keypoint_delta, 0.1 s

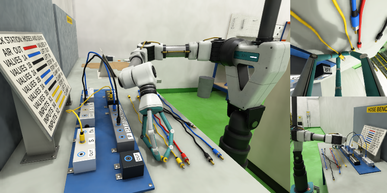R 64 341 392, 19 73 -65, 66 -59 -47, 7, tips 0 -6 197, 14 8 200, -6 2 197. Base. Camera 354, 2 35 94, 100 -6 0

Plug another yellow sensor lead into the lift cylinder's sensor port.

R495505511510478475503480483t500511496i477487491m514493494 B500500500
